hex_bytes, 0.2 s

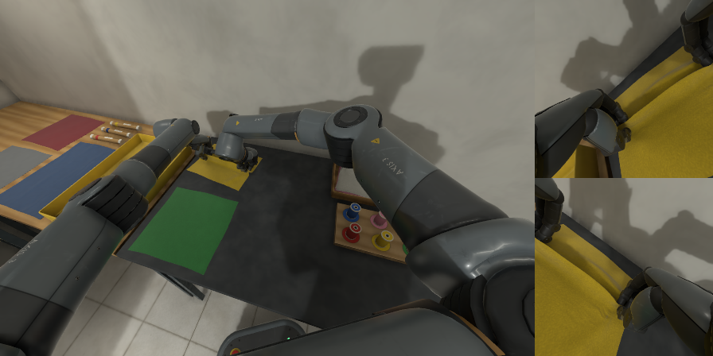R -85 556 549, 1 100 1, 40 -1 92, 0, tips 18 41 119, 24 56 123, 6 54 122, -13 40 60. L -262 555 622, -1 100 2, -39 1 -92, 0, tips 19 -41 119, 24 -56 123, 6 -52 121, -13 -40 61. Base. Head -12 48. Camera 555, 0 74 67, 100 0 0

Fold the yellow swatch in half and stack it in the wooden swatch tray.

8018047F9800800800FFF7EE79482F80A82882980082B8207FF80D7F57FE80080D800800800FFF7F986483D7FE7ED8078007F38257FF7FD7E8800800800800800
